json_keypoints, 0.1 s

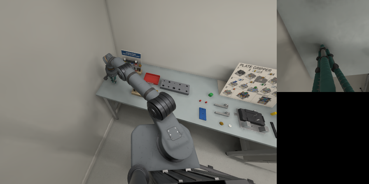R 661 373 17, 11 7 -99, 17 -98 -5, 15. Camera 9 166 825, 54 -2 -84, -5 -100 0
{"arm": {"points": [648.1, 364.7, 136.0, 658.4, 390.6, 18.0, 664.5, 356.2, 16.2]}}

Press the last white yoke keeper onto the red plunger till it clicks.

{"arm": {"points": [648.0, 364.6, 139.4, 659.0, 387.2, 21.2, 663.9, 359.6, 19.7]}}
